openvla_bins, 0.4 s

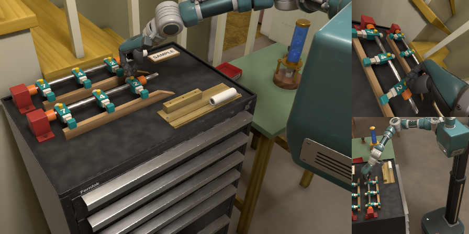R -136 -140 1050, -8 74 66, -93 -30 22, 0, tips 15 45 123, 23 51 125, 6 50 124, -10 40 63, -21 39 57. Base. Camera 651, 2 -77 -64

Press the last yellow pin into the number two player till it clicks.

133 142 137 128 128 128 0 128 128 128 128 128 128 128 128 128 128 128 124 128 128 127 128 128 128
